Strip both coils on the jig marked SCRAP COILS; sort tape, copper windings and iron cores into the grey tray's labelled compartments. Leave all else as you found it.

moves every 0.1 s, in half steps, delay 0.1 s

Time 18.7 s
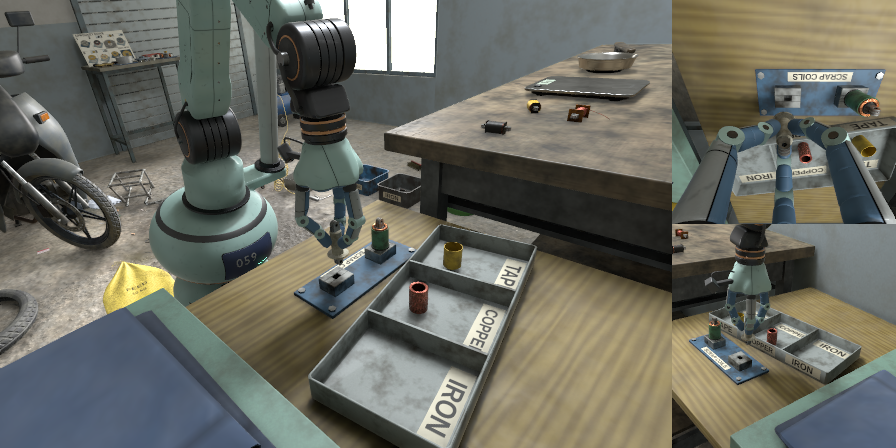C528 R499568370504600497596497529012t500487646i512507647m487507646e452471437

R533502397482490476500
R532506395479488475500
R533508397479488475500
R532510395479490475500
R531516398481492479500
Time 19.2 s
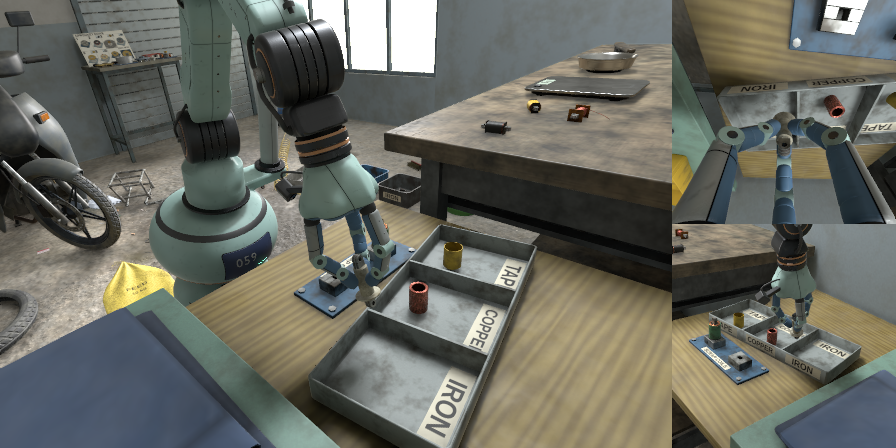C528 R508569342525595482590483540012t500487646i512507647m487507646e455478424

R527520410485494481500
R522526431490496488500
R515526457494498494500
R507516481
hold
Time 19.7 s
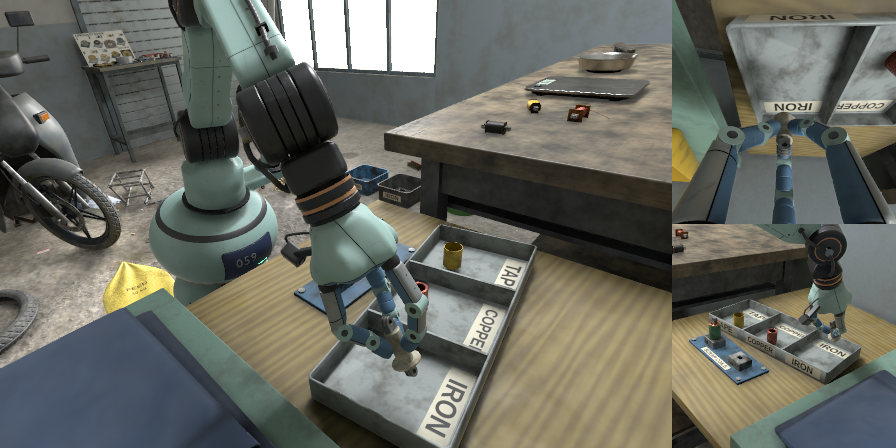C528 R513574323536590475586478545012t500487646i512507647m487507646e458487413

hold
hold
R502520499t500516492i481488487m519488488
R503540501
R503546501
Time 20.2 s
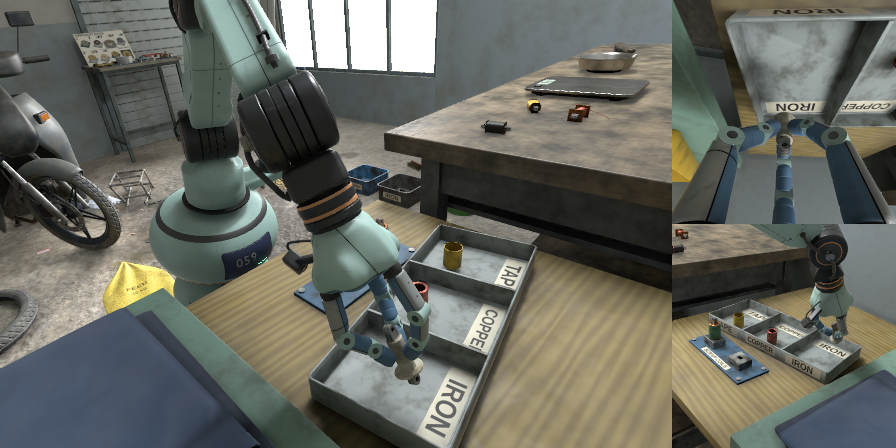C528 R514577323536590475586478545012t500487646i512507647m487507646e458488412

R501540502t500512494i485491490m514491491
R500528500t500504498i495497497m505497497
R500514500t500499500i501501500m499501500
R500506500t500497500i503501500m498501500
Rt500495500i504502500m496502500
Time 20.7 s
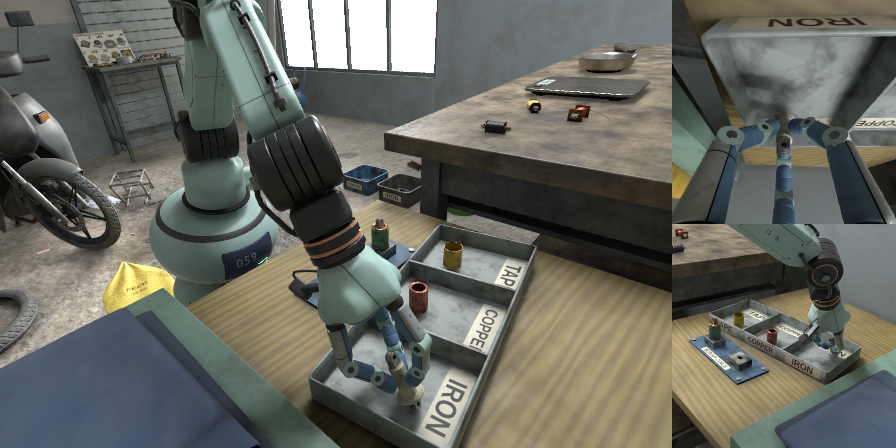C528 R514585323536590475586478545015t500485647i513508647m486508646e459491410

Rt500483500i515509500m485508500
Rt500485500i513508500m488507500
Rt500491500i509505500m492505500
R501490502i503502500
R499466503
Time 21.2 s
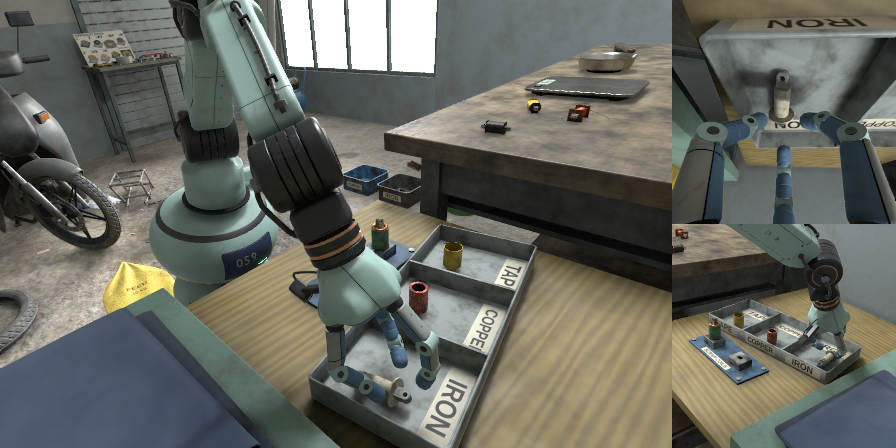C528 R514585323536590475586478545046t500469647i527515647m473515646e459490411

R500444514501500502500
R501438542504502507500
R504446572509506511500i499500500m501499500
R503464592512506514500
R502480602513506516500
